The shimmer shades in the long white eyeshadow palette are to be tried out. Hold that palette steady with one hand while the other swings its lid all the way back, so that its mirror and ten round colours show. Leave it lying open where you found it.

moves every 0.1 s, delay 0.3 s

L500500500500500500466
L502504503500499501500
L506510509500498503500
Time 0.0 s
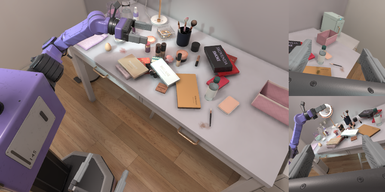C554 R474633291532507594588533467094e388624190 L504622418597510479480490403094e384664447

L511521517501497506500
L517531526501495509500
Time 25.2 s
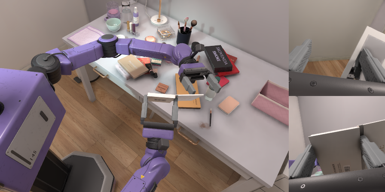C554 R512628343510451587599501489085e452639233 L553634352528493404405482473094e458647431

R507499512501509500500 L471496510511495492500
R508499513501511500500 L473498508512494491500
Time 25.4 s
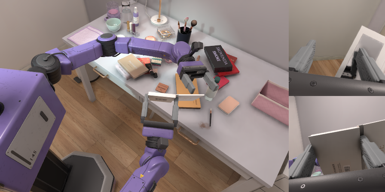C554 R513628344513451586599501486085e452639233 L550633354527493404405483475065e456647433

R509499513500511500500 L475499509512493490500
R508499514500511500500 L476499512512493490500
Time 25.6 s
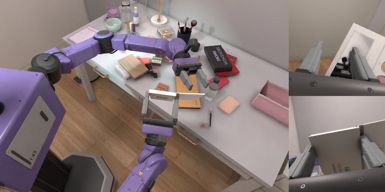C554 R514627346517451586598501481085e452640234 L545632357528496404405487473046e452645437

R508499514500511500500 L476498514512493490500
R508499515500512500500 L476498517512494489500
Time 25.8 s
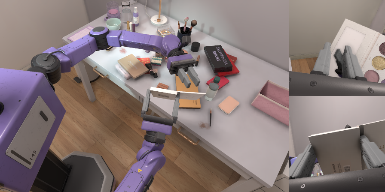C554 R515627348521451584597501476085e453642235 L541632358531501405405493469026e447644441

R508499514500512500500 L476498519511494489500
R508499514500511500500 L476498521511494488500
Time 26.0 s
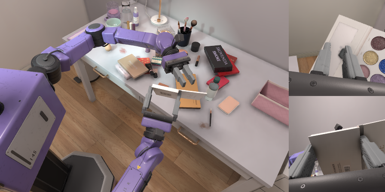C554 R517627350527451583595500470085e453643237 L537632360535506407406501465026e442642445

R508500514500511500500 L477498523510493488500
R508500514500511500500 L478497526510493488500
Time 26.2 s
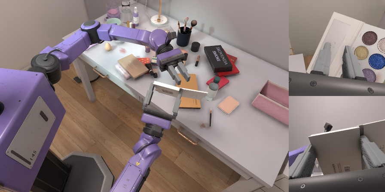C554 R518627353532451581593500463085e454646239 L533631363540510409408509461026e436640448

R508499514500512500500 L479498528509493488500
R508499513500512500500 L481498529509493488500
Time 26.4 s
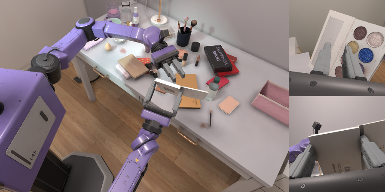C554 R519627355538451579590500457085e454648241 L529631366544513411411518459026e431638451

R508499514500511500500 L483499528507493487500
R507499513500511499500 L487501523505492488500
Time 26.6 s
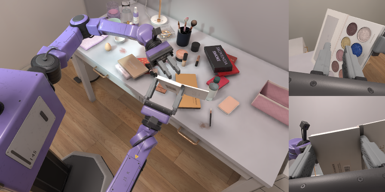C554 R521627357542451576588500452085e454651243 L526631370548515414414526456026e424636453

R507499512500510499500 L490504516501491488500
R506500511500509500500 L492507506498489489500
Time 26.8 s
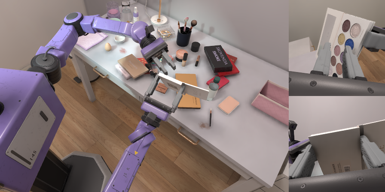C554 R522627360548451573584500446085e454654246 L522631375553516417418534454026e417634454

R506499509500508500500 L494509499495488490500
R504500507500507500500 L496509496495489492500
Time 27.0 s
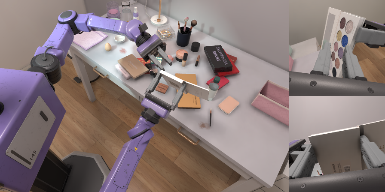C554 R524627362552451570581500441085e454656250 L520630379558514420423542452026e411633455

R503500506500506500500 L497508496495491495500
L499505497497494497500
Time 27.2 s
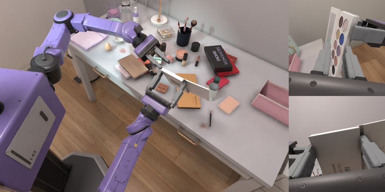C554 R525627364555451567577500436085e454658253 L518631381563510423429547448026e407633456

R501499502 L499503498
hold
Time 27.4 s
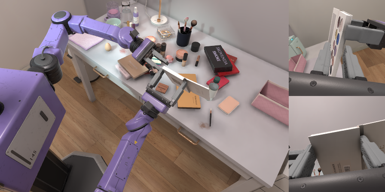C554 R525627365558451565574500433085e454659255 L518633381568504427435548442026e404634456

hold
hold
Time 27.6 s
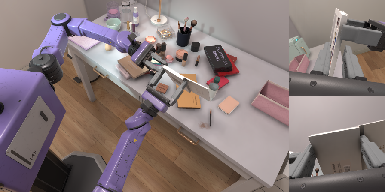C554 R526627366560452563572500431085e454659257 L517634380572501430439549438026e403637456

R500499500
L502500498500500500496
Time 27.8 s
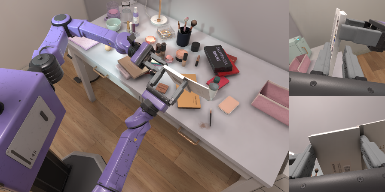C554 R526627366561452563572500431085e454659257 L517634380572500431439548437026e403638456

L506500494
L509500490
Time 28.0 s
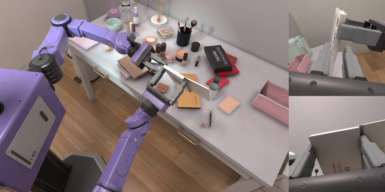C554 R526627366561452563572500431085e454659257 L517634380572500431439549437026e403638456

L512500488
L512500488
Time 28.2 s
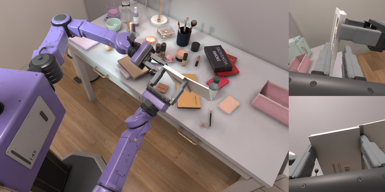C554 R526627366561452563572500431085e454659257 L518634380572500431439548437022e403638456

L511499489
Re500500500 L508499492e513504499
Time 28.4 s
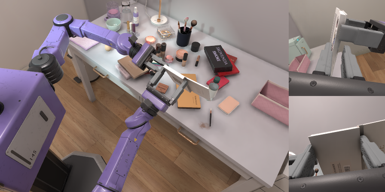C554 R526627366561452563572500431085e454659257 L519634378572500431439548437022e405638456

Le508504499
hold
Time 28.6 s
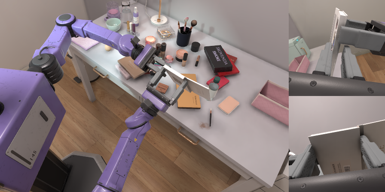C554 R526627366561452563572500431085e454659257 L521634376572500431439549437022e408637456

L500500499
L500500499500500500492
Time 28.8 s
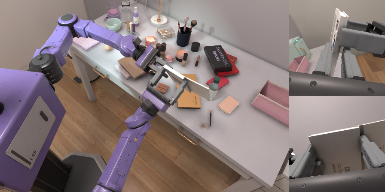C554 R526627366561452563572500431085e454659257 L523634375572500431439548437022e410637455

L500500499
L500500499500500500494
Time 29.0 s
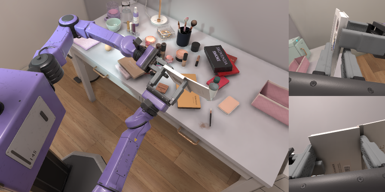C554 R526627366561452563572500431085e454659257 L523634375572500431439548437022e411638455

hold
hold
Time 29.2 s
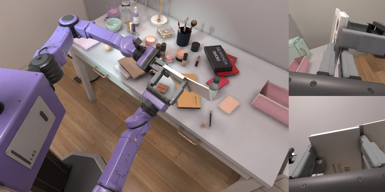C554 R526627366561452563572500431085e454659257 L523634374572500431439548437014e411638455

hold
L499500500499501500495
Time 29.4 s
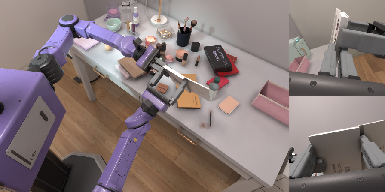C554 R526627366561452563572500431085e454659257 L523634375572500431440549437011e411638455

hold
hold
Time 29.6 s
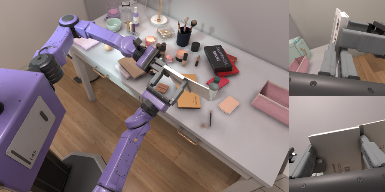C554 R526627366561452563572500431085e454659257 L523634374573500431440549437011e411638455

hold
L499499499
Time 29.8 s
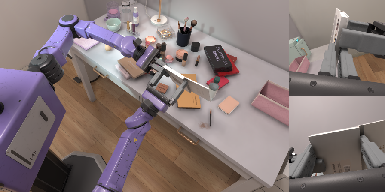C554 R526627366561452563572500431085e454659257 L523634375572500431440549437011e411638455

hold
hold
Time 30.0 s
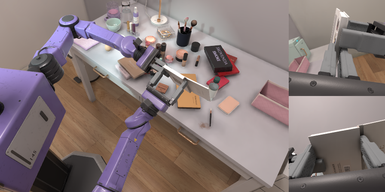C554 R526627366561452563572500431085e454659257 L523635375572500431440548437011e411639455

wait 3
R500499500501500500510
hold
hold
R499499500
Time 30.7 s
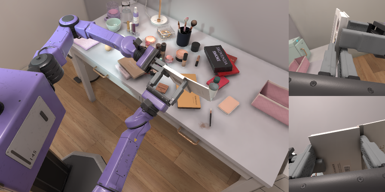C554 R526627366561452564572500431085e454659257 L523634375572500431440549437011e411639455

hold
hold
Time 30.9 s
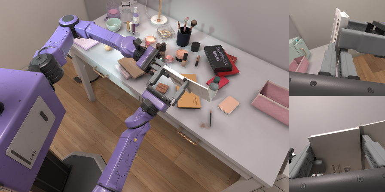C554 R526627366561452563572500431094e454659257 L523635374572500430439548437011e411639455

hold
R495504495 L505495506e502503499
R490508490 L510492512501499500500e503502499
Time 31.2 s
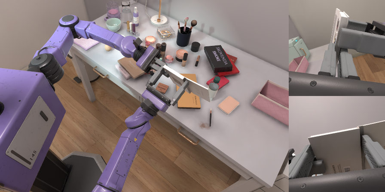C554 R526627366561452563572500431094e454659257 L523635374572500430439548437011e411639455

R484514483 L512496521506495500500e499499501
R479516478 L510504527511491501500
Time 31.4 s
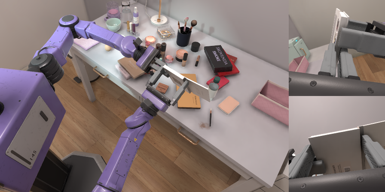C554 R526627366561452563572500431094e454659257 L523635374572500430439548437011e411639455

R476519475 L506514531515486502500
R474519474500500499500 L501518531517485502500
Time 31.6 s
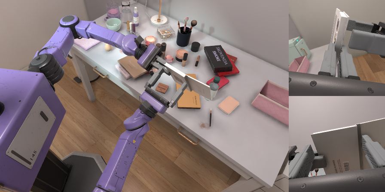C554 R524628365561452563572500431094e454660256 L525633377572500431439548437011e412639455

R475519474 L499521529518484502500
R476519475 L498521527518485502500
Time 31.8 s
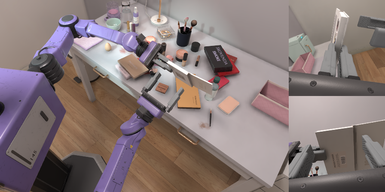C554 R521631361561452563572500431094e453662251 L527634381576506435442552437011e411638455

R479516478 L498522526518485502500
R483513483 L498523528518485502500
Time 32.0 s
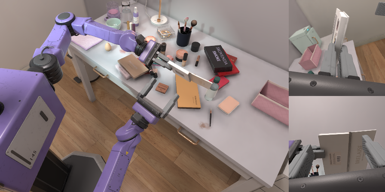C554 R517634357561452563572500431094e451665246 L527638387581513443447558438011e408636456

R489507489 L498525530518484502500
L498526531518484502500
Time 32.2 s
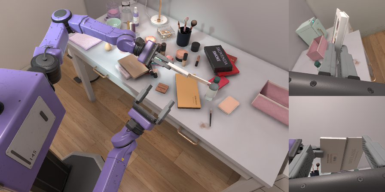C554 R513637353561452563572500431094e448667241 L526642391585520452451563440011e405632456

L498528531518484502500
L498529531518485502500
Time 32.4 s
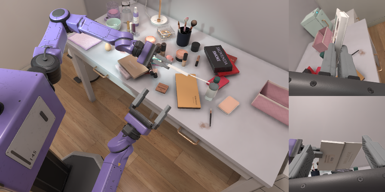C554 R510639350561452563572500431094e446668238 L526645395589525461455569443011e403631456

R500500500 L498531531519485502500
L498533532519485502500
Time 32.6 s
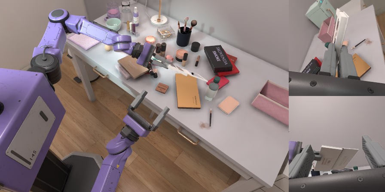C554 R509640349561452563572500431094e445669236 L526650401591530473460574446011e402632456

L498535532519484502500
L499537533518484502500
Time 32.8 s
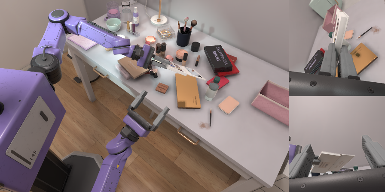C554 R509640349561451563572500431094e445669236 L526655406593534484463578450011e401632456

L499539533518484502500
L499541533518485502500
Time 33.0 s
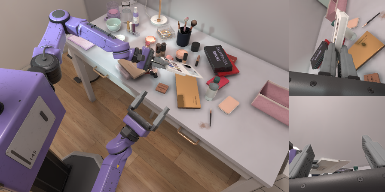C554 R509640349560451563572500431094e445669236 L525661411593536496466583456011e402633456

L499542534519485503500
L498542534519485503500
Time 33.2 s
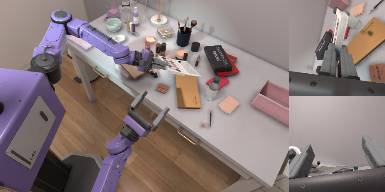C554 R509640349560451563572500431094e445669236 L525667417593537508469587462011e403633456

L499544534519485503500
L500545533518485502500
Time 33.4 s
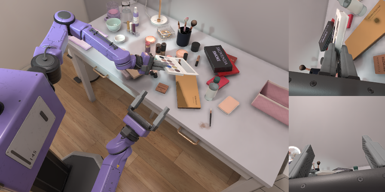C554 R510640349560452563572500431094e445669236 L525674422591536520471590468011e406634456

L502546531516486502500
L505545527513489502500
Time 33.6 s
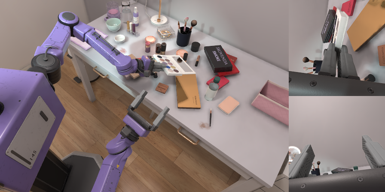C554 R509640349561452563572500431094e445669236 L525681428588535532472593476011e409635456

L507541520509493501500
L509535513
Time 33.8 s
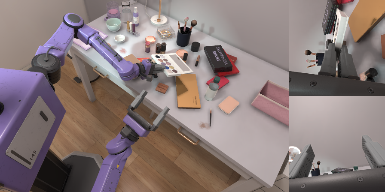C554 R509640349561452563572500431094e445669236 L525688434584532543472595483011e414637455

L508528507
L505521504
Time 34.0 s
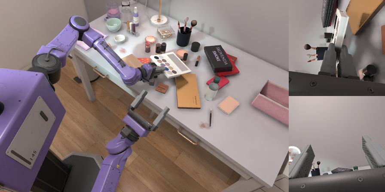C554 R510640349561452563572500431094e445669236 L526696438581530550472595488011e419640454

L503516502
L500514500500500501513
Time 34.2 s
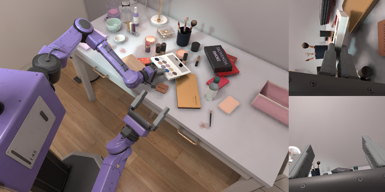C554 R510640349561452563572500431094e445669236 L527702440580528552473596490011e424642453

L499511499
L499508499499500502500
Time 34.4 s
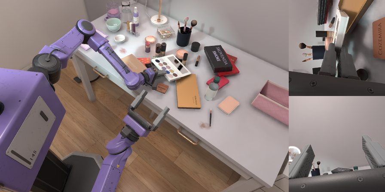C554 R510640349561452563572500431094e445669236 L528705441580528552473596490011e426643452

L499506499498499503500
L499505499497499505500
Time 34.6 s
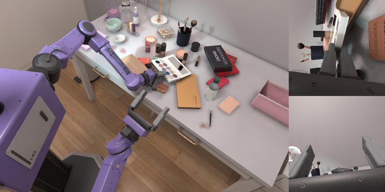C554 R509640349560451563572500431094e445669236 L528707441580529552472596490023e427644452

L499505499497499505500
L499506500497500505500
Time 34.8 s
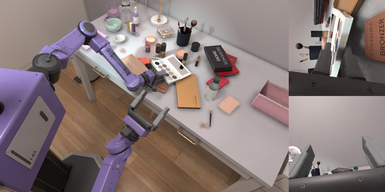C554 R510640349560451563572500431094e445669236 L528709441580530552471595490024e428645451

L499508500496500505500
L499510501496500505500
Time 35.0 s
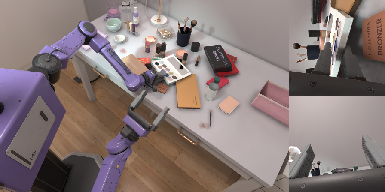C554 R509640349560451563572500431094e445669236 L528710441579533552469594488024e428645451

L499510501496500505500
L499509501497500505500
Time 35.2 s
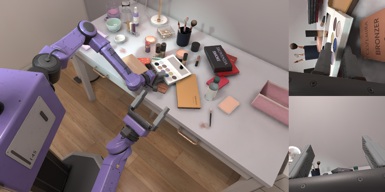C554 R509640349560451563572500431094e445669236 L528711441578536552466593486024e428644451

L500507500498499504500
L500505500
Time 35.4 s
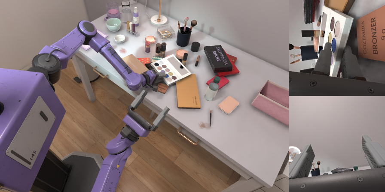C554 R509640349560451563572500431094e445669236 L528712441576539551463592484024e428644451

L500503500
hold
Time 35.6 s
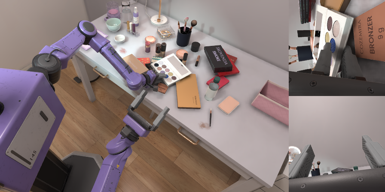C554 R509640349560451563572500431094e445669236 L528714441575543550461590482024e428644451

hold
L499500499
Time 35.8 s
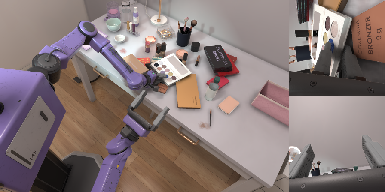C554 R509640349560451563572500431094e445669236 L528715441574544551460590482024e428644451

L494498496
L488494492500500501517
L483487489499500502500
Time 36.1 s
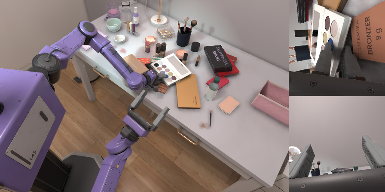C554 R509640349560451563572500431094e445669236 L528715441574544551460590482023e428644451

L481479488498500503500
L480470488496500507500
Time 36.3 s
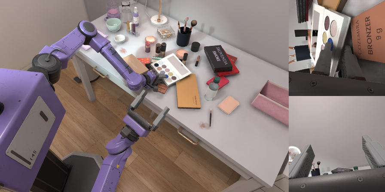C554 R510640349560451563572500431094e445669236 L527715440574544551460590481024e428644451

L479460489494499510500
L479453489492499512500
